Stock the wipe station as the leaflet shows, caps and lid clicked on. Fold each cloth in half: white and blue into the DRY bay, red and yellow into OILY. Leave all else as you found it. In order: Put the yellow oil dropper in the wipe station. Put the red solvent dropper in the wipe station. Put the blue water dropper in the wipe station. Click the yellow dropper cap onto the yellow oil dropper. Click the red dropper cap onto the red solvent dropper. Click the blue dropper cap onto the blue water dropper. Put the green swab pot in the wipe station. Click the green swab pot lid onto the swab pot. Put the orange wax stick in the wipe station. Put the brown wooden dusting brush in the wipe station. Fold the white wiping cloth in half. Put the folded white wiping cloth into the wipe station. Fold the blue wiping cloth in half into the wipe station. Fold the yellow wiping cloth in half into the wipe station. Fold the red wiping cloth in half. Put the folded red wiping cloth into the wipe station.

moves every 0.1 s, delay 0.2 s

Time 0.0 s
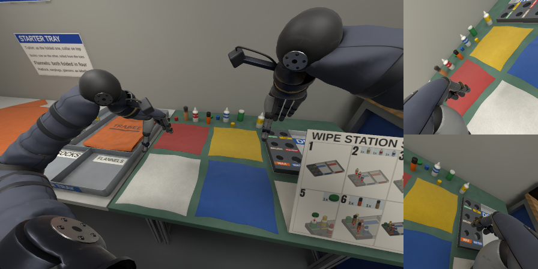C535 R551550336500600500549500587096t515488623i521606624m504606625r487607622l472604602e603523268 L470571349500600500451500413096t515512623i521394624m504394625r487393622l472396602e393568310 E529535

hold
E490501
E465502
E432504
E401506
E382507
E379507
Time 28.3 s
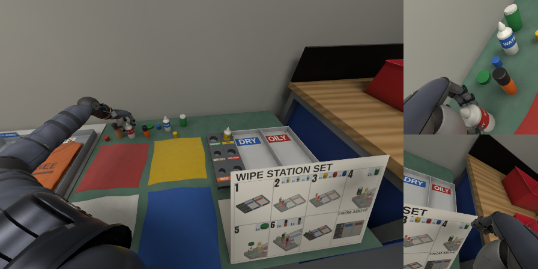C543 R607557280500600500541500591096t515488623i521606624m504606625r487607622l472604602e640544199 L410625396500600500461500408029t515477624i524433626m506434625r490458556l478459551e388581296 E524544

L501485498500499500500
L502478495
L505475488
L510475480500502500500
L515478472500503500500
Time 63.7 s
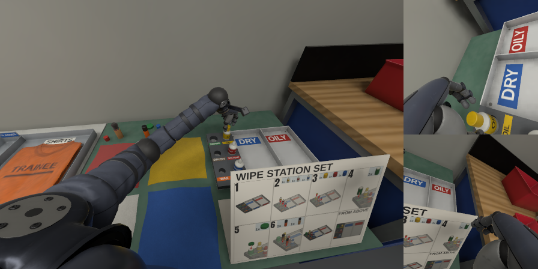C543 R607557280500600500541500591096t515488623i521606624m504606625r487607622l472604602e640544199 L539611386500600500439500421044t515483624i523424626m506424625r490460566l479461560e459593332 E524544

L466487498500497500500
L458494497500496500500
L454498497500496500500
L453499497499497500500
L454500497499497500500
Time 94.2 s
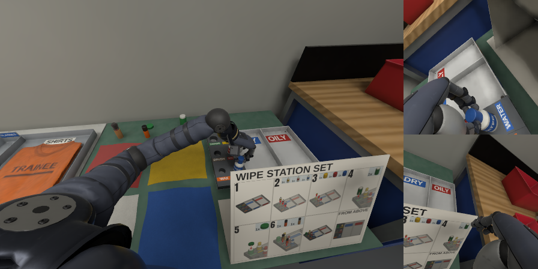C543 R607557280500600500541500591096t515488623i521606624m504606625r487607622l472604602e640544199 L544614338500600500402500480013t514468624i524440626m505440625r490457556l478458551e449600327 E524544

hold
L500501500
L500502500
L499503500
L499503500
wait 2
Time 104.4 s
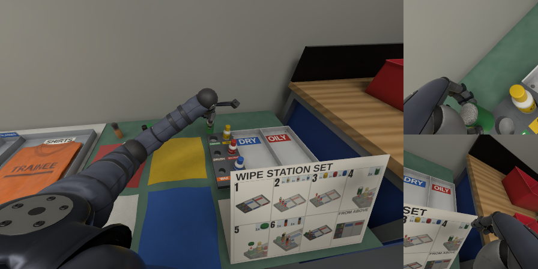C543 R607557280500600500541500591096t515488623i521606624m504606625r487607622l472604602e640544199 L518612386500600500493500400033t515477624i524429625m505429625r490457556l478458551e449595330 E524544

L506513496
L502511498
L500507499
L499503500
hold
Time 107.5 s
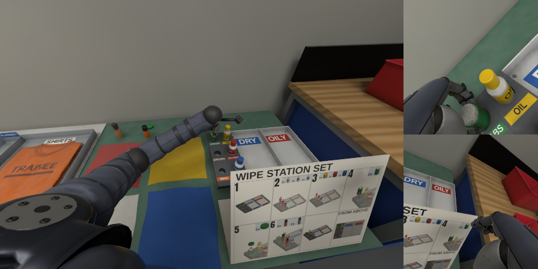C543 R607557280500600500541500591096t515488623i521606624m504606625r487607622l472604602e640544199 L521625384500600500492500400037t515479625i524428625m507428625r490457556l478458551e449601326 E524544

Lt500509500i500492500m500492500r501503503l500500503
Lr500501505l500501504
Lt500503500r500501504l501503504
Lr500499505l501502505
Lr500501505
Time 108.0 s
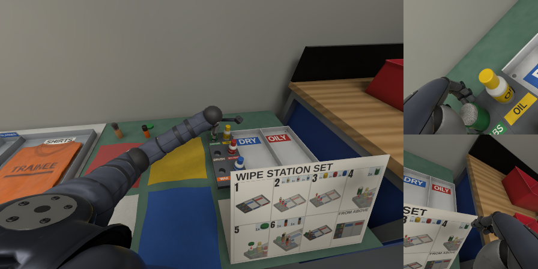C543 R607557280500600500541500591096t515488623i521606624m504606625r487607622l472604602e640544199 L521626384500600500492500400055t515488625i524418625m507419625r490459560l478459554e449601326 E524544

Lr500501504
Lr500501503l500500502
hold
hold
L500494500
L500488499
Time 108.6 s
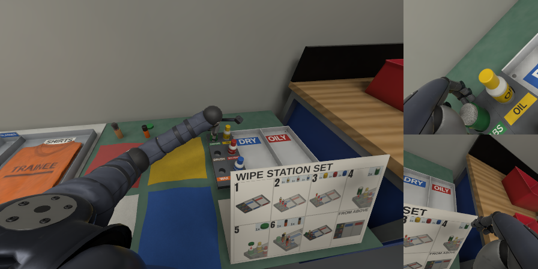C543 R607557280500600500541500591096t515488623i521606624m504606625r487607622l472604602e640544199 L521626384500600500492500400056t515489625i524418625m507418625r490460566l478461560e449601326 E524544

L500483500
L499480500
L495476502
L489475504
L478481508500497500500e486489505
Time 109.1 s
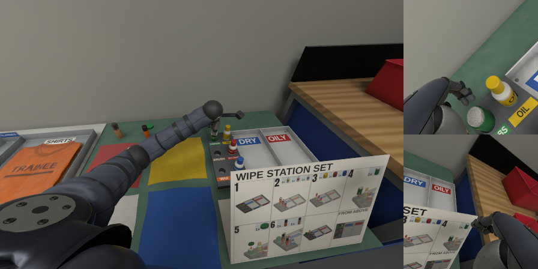C543 R607557280500600500541500591096t515488623i521606624m504606625r487607622l472604602e640544199 L521618384500600500492500400056t515489625i524418625m507418625r490460566l478461560e450598328 E524544

L467490510500493500500
L460495513500492500500
L458498514500493500500
L457498514500493500500
L457498514500493500500
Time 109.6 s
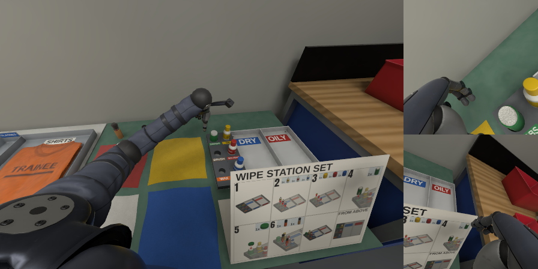C543 R607557280500600500541500591096t515488623i521606624m504606625r487607622l472604602e640544199 L505610389500600500502500400056t515489625i524418625m507418625r490460566l478461560e439595328 E524544

L457499514500493500500
L458498514500493500500
L457498514500493500500e476491495
L457499514500493501500
L457498514500493500500
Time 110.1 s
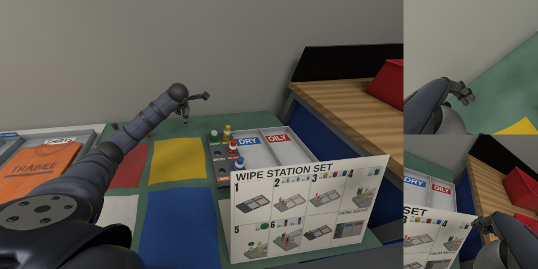C543 R607557280500600500541500591096t515488623i521606624m504606625r487607622l472604602e640544199 L482609397500600500515500401056t515489625i524418625m507418625r490460566l478461560e425592325 E524544

L457498514500493500500
L458499514500492500500
L458500515500492500500
L457501515500493501500
L457502514500494501500
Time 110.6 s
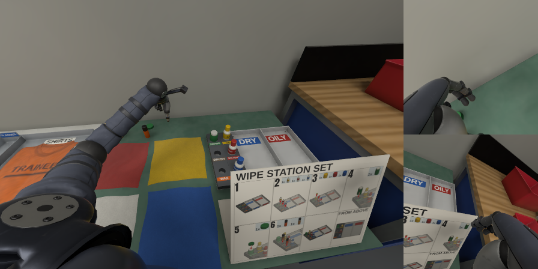C543 R607557280500600500541500591096t515488623i521606624m504606625r487607622l472604602e640544199 L458609405500600500529500404056t515489625i524418625m507418625r490460566l478461560e416588322 E524544

L458503514501494500500
L460505514501493500500
L466512512500494500500
L474520509500496500500e495499497
L486527505
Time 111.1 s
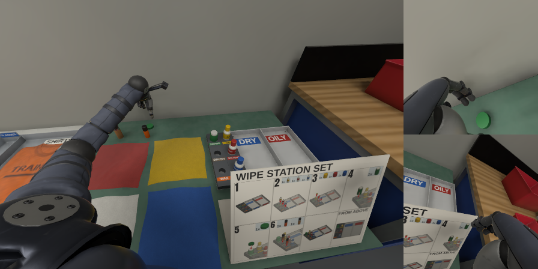C543 R607557280500600500541500591096t515488623i521606624m504606625r487607622l472604602e640544199 L435611413500600500540500409056t515489625i524418625m507418625r490460566l478461560e411585320 E524544

L495529502501499501500
L500529500
L500526499
L500522499
L500519500
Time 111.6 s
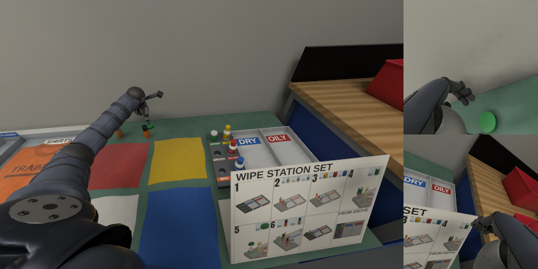C543 R607557280500600500541500591096t515488623i521606624m504606625r487607622l472604602e640544199 L429626415500600500543500410056t515489625i524418625m507418625r490460566l478461560e411589317 E524544

L500516500
L500513500
L500509500
L500506500
hold
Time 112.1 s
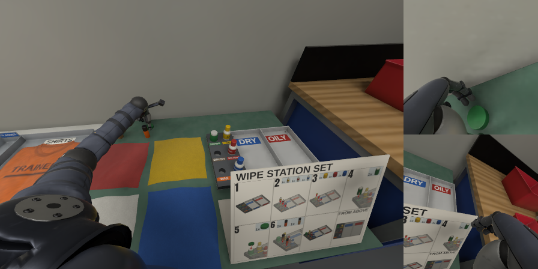C543 R607557280500600500541500591096t515488623i521606624m504606625r487607622l472604602e640544199 L429635415500600500543500410056t515489625i524418625m507418625r490460566l478461560e412592316 E524544

L501501500
hold
hold
Lt501497500i500504500m500504500
Lt501496500i500505500m500505500
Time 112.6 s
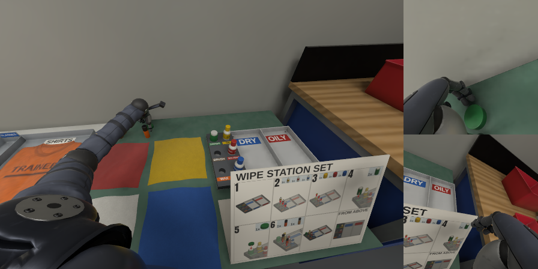C543 R607557280500600500541500591096t515488623i521606624m504606625r487607622l472604602e640544199 L429636415500600500543501410055t514489625i524418625m507418625r490460566l478461560e412592316 E524544

Li500505500m500505500
Lt500496500i500505500m500505500
Lt500495500i500505500m500505500
Li500505500m500505500
Lt500495500i500505500m500505500
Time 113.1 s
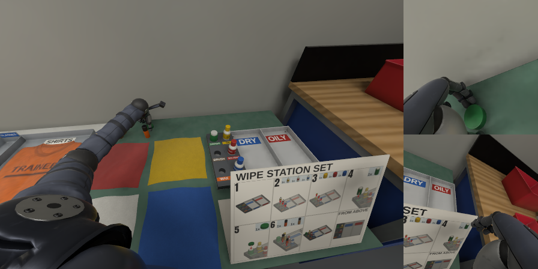C543 R607557280500600500541500591096t515488623i521606624m504606625r487607622l472604602e640544199 L430636415500600500543500410044t515484625i524425625m507426625r490460566l478461560e412592316 E524544

Lt500494500i500505500m500505500
Li500505500m500505500
Lt500499499i500502500m500500499
Lt501490498i499503499m500504498r500500499l501500499
Lt501481495i499507498m499508497r500500497l501500497
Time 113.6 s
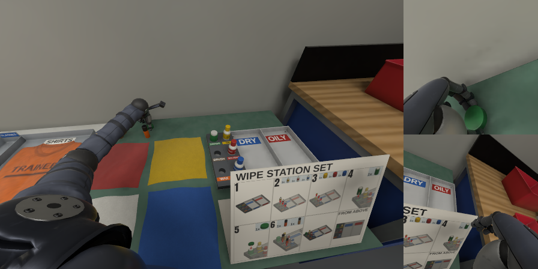C543 R607557280500600500541500591096t515488623i521606624m504606625r487607622l472604602e640544199 L430636415500600500543500410036t515481625i524431626m507430626r490460566l478461560e412592317 E524544

Lt502474493i498511497m499512496
Lt502476494r500500497
Li498512497r500500497l501500497
Lt502478495
Lr500500497
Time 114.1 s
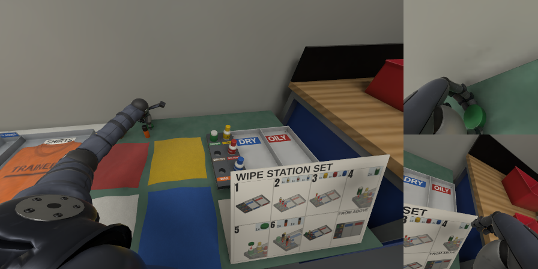C543 R607557280500600500541500591096t515488623i521606624m504606625r487607622l472604602e640544199 L429636415500600500543501410032t515478624i524431625m506431625r490460562l479461556e412592316 E524544

L500499499r500500497l500500498
L500494500
L500488500
L500481500r500499498l500499498
L503475500
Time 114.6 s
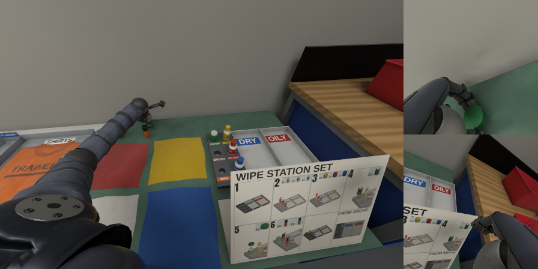C543 R607557280500600500541500591096t515488623i521606624m504606625r487607622l472604602e640544199 L430634415500600500543500410032t515478624i524431625m506431625r490460559l479461553e412592317 E524544

L510472498499502500500
L519471495499504500500r499499499l500499499
L529473493500505500500
L535477491500507500500e505496506
L539481489500507500500t501478494r500498499l500499500e506497506
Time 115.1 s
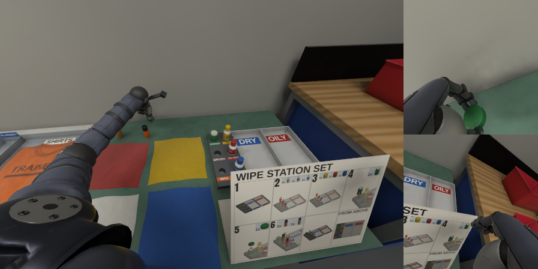C543 R607557280500600500541500591096t515488623i521606624m504606625r487607622l472604602e640544199 L438619413500600500538500408032t515478624i524431625m506431625r490459557l478459551e412588319 E524544

L540484488500506499500
L541488488499507499500
L542491487499509500500
L542495485500509500500t502482495i499510497m500510497
L542498485500508500500t501485497i499509498m500508498
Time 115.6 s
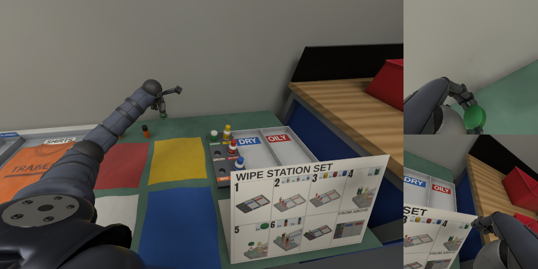C543 R607557280500600500541500591096t515488623i521606624m504606625r487607622l472604602e640544199 L460611406500600500525500403032t514478624i524431625m506431625r490457556l478458551e418589323 E524544

L542499485500507500500
L542499485500507500500i499508498
L542500485499508500500t502484497
L542499485499508499500
L542499484500507499500
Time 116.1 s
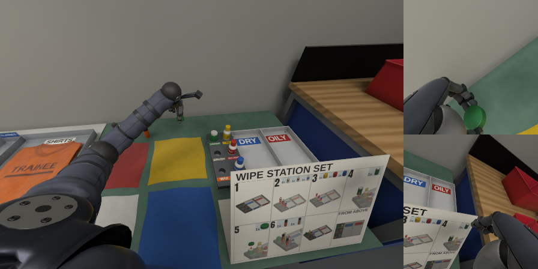C543 R607557280500600500541500591096t515488623i521606624m504606625r487607622l472604602e640544199 L483610398499600500510500401033t514479624i524431625m506431625r490457556l478458551e428593326 E524544

L541500484500507500500e521502506
L541499485500507500500
L540499486500507500500
L537500487500507500500
L533500488500506500500
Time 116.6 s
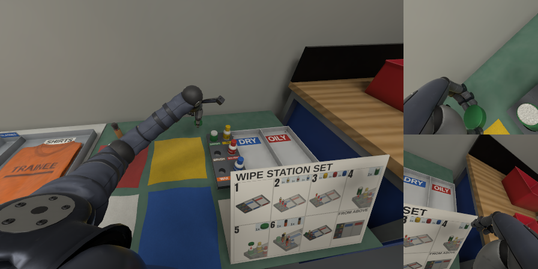C543 R607557280500600500541500591096t515488623i521606624m504606625r487607622l472604602e640544199 L506610390500600500497500400033t514479624i524431625m506431625r490457556l478458551e441594329 E524544

L528501489500505499500
L523504491500505499500
L515509494
L508513497500501500500
L503513499
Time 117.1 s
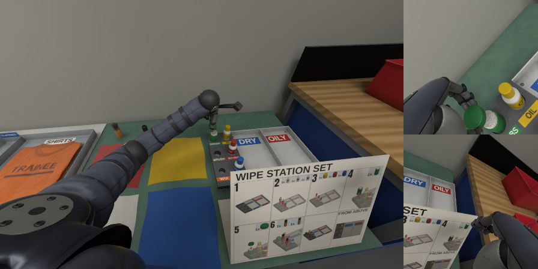C543 R607557280500600500541500591096t515488623i521606624m504606625r487607622l472604602e640544199 L520612384500600500487500401033t514479624i524431625m506431625r490457556l478458551e449596329 E524544

L500511500
L499506500
hold
hold
L500500500t502480496i498510498m500510497
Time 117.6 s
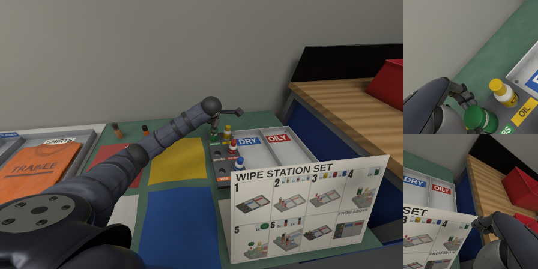C543 R607557280500600500541500591096t515488623i521606624m504606625r487607622l472604602e640544199 L521617384500600500487500401033t514479624i524431625m506431625r490457556l478458551e449598328 E524544

L500501500t502479495i498511497
L500503500
L500503499
L500503499
L500503500
L500503500
L500503500
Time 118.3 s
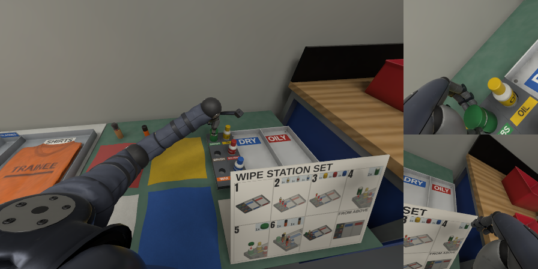C543 R607557280500600500541500591096t515488623i521606624m504606625r487607622l472604602e640544199 L521618384500600500487500401032t514478624i523431625m506431625r490457556l478458551e449599328 E524544

L500503500
L500503500
L500503500
L500503500
L500503500
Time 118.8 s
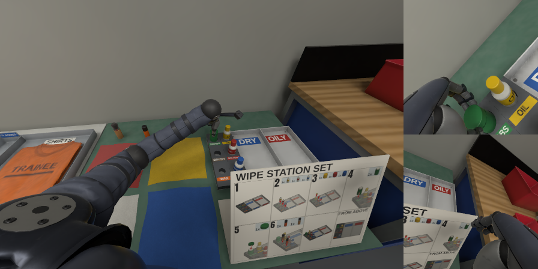C543 R607557280500600500541500591096t515488623i521606624m504606625r487607622l472604602e640544199 L521620384500600500487500401032t514478624i523431625m506431625r490457556l478458551e449599327 E524544

L500504500t503476494i499512497m500511496
L500505500t503473492i498514496m500513495
L500506500t503471491i498515496m500514495
L500506500
hold
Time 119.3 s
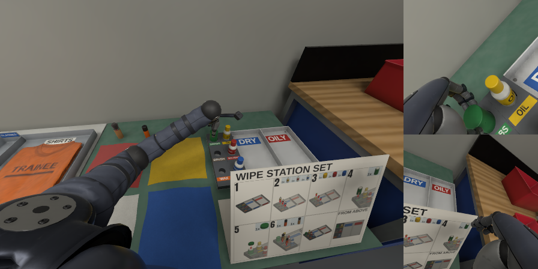C543 R607557280500600500541500591096t515488623i521606624m504606625r487607622l472604602e640544199 L521620384500600501487501401031t514478624i523432625m506432625r490457556l478458551e449600327 E524544

L500506500
hold
hold
L499504500
L499502500
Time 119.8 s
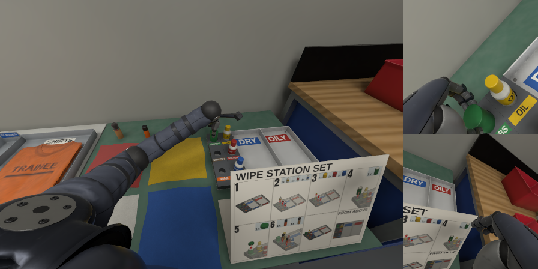C543 R607557280500600500541500591096t515488623i521606624m504606625r487607622l472604602e640544199 L521620384500600501487501401031t514478624i523431625m506432625r490457556l478458551e449600327 E524544

L500500500
L500499500
L500497500
L500496499t502479495i499512497m500510497e498496503
Lt502480495i499511497
L499499500
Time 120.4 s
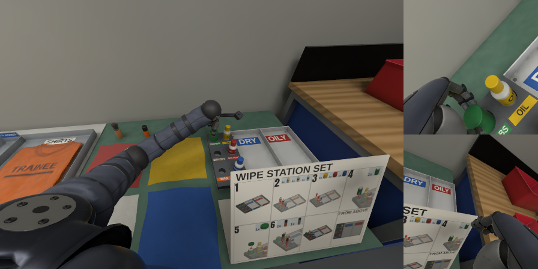C543 R607557280500600500541500591096t515488623i521606624m504606625r487607622l472604602e640544199 L521620384500600500487500401031t514478624i523431625m506431625r490457556l478458551e449599327 E524544

hold
hold
L500501500
L500502500
L500503499
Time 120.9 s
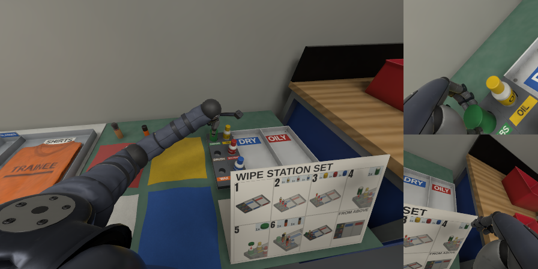C543 R607557280500600500541500591096t515488623i521606624m504606625r487607622l472604602e640544199 L521619384500600500487500401032t514478624i524431625m506431625r490457556l478458551e448598328 E524544

L500503499
L500502500
hold
Lt503477494i498513497m500511496
Lt503474492i498514496m500513495
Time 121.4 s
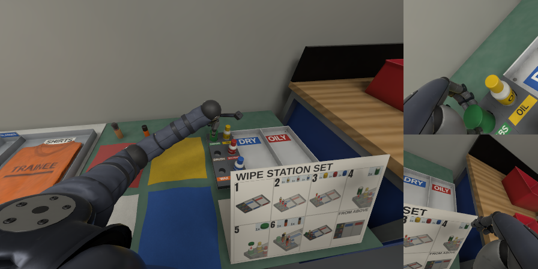C543 R607557280500600500541500591096t515488623i521606624m504606625r487607622l472604602e640544199 L521620384500600500487500401032t514478624i524431625m506431625r490457556l478458551e448599328 E524544

Lt503479495i498511497m500510497
Lt501493499i499504499m500503499
Lt500501500i500499500m500499500
Lt500502500i500498500m500498500
Lt500503500i500496500m500496500
L500501500t500503500i500496500m500495500
Lt500508500i500491500m500490500r500500503l501502502
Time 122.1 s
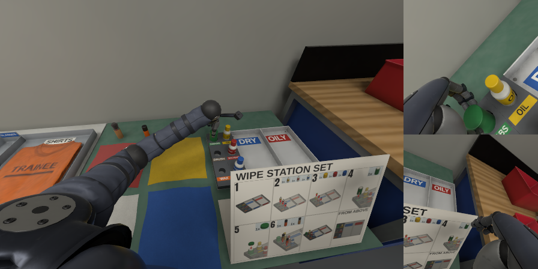C543 R607557280500600500541500591096t515488623i521606624m504606625r487607622l472604602e640544199 L521620384500600500487500401036t514481624i524430625m506430625r490457556l478458551e448599327 E524544

Lt501506500r500501504l500501503
Lt501504500r500502507l501502506
Lt501500500l500501504
Lr500500503
Lr500500502l500500502
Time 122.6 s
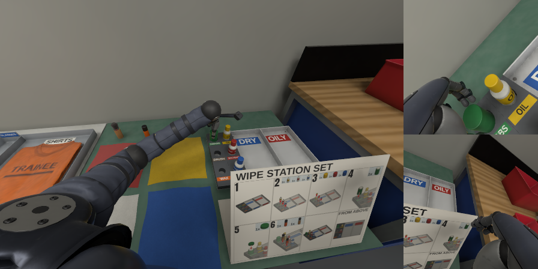C543 R607557280500600500541500591096t515488623i521606624m504606625r487607622l472604602e640544199 L521620384500600500487500401052t515487624i524420625m506420625r490459561l478460555e448599327 E524544

Lr500500502
Lr500501503
Ll501500501
L500499500t500497500i500503500m500503500l501500501
L500494500t500495500i500502500m500502500
L500487500t500497500i500502500m500503500
L498480500t500495500i500502500m500502500r500500499
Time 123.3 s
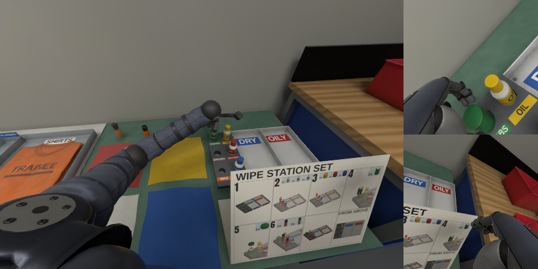C543 R607557280500600500541500591096t515488623i521606624m504606625r487607622l472604602e640544199 L521619384500600500487500401048t515485624i524422625m506421625r490460566l479461559e449599328 E524544

L494476500t500501500i500501500r499500500
L482478502500501499500t500501500r499500500
L469485504499503498500r500500501
L458492506499504497500r501500500
L454498506499504497500
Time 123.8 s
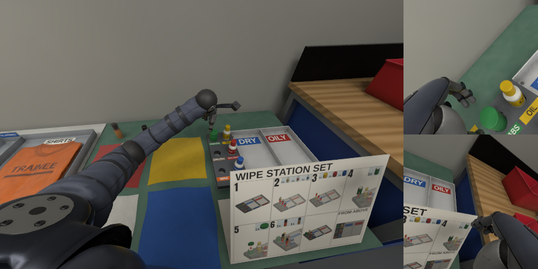C543 R607557280500600500541500591096t515488623i521606624m504606625r487607622l472604602e640544199 L513609385502600500485500401045t515483625i524423625m506423625r490460566l479461559e443595329 E524544

L453500506499504497500
L454500506499504497500e456493485
L454500506499503497500
L453500506499503497500
L453500506499504497500
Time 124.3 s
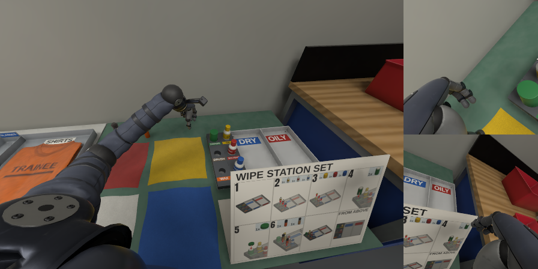C543 R607557280500600500541500591096t515488623i521606624m504606625r487607622l472604602e640544199 L488608388507600498478500402045t515484624i524423625m506423625r491460566l479461559e420593322 E524544

L453500506499504497500
L454500505499504497500
L453500506499504497500
L453500506499504497500
L453500506499503497500
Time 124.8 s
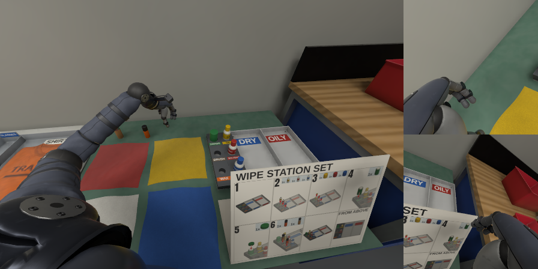C543 R607557280500600500541500591096t515488623i521606624m504606625r487607622l472604602e640544199 L463608391513599495470499405045t515484624i524423625m506423625r491460566l479461559e401586311 E524544

L454500506499503497500
L456500505499504497500
L460504505500504497500
L465509504500503498500
L476517503499502499500
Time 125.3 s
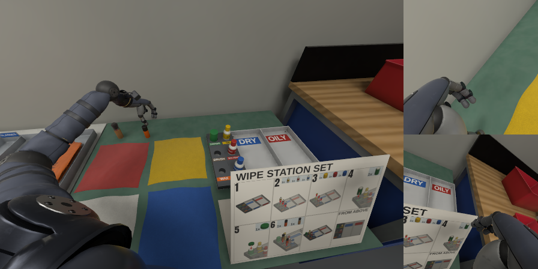C543 R607557280500600500541500591096t515488623i521606624m504606625r487607622l472604602e640544199 L438609394518598493463500407045t515484624i524423625m506423625r491460566l479461559e392579303 E524544

L488523502
L496523501
L499520500
L500515499
L500511499
